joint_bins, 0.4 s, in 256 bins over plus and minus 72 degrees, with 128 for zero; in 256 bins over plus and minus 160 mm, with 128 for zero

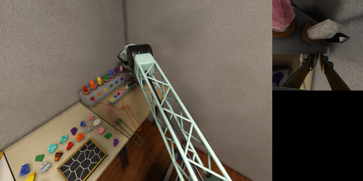R joints -16 71 46 -45 41 -9, 1253 183 106, 57 -31 -76, 59 -48 65, 22. Torso joints 155. Base. Head -2 40. Camera 66 207 774, 77 -3 -64, -4 -100 0

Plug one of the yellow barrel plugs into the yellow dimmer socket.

130 121 134 144 126 132 32 128 128 128 128 128 128
